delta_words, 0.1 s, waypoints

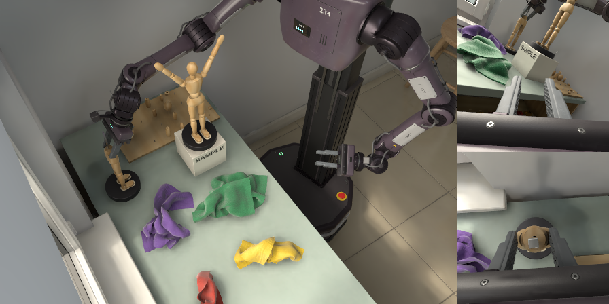R -407 1224 882, -42 87 -25, -55 -2 84, 41. L 305 1366 939, -99 -12 5, 9 -43 90, 30. Base. Camera 2207, -1 82 58, 100 2 0

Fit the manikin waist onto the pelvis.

R away 1 tipaway 0 L right 0 B500500500
